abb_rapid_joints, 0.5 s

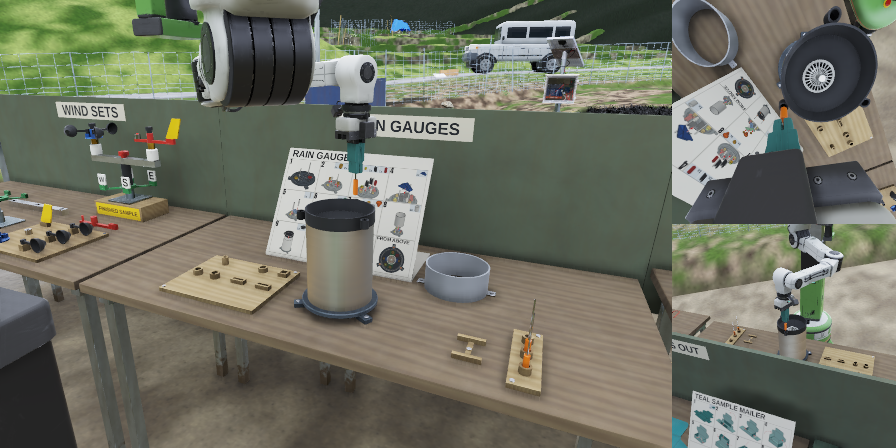R joints -48 84 86 77 -83 -93 87, 878 71 320, -1 0 -100, -90 43 1, 2. Torso joints 537. Base. Camera -146 -288 548, 88 35 -33, 37 -93 0
MoveAbsJ [-48.4,84.2,85.7,77.3,-83.5,-93.4,86.8], vmax, fine, tool0;
g_MoveTo 2.1;
Set_torso [537.5];
Set_base [0.0,0.0,0.0];

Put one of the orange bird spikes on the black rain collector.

MoveAbsJ [-48.4,83.4,86.0,77.2,-82.8,-92.8,86.8], vmax, fine, tool0;
g_MoveTo 0.0;
Set_base [0.0,-0.1,0.0];
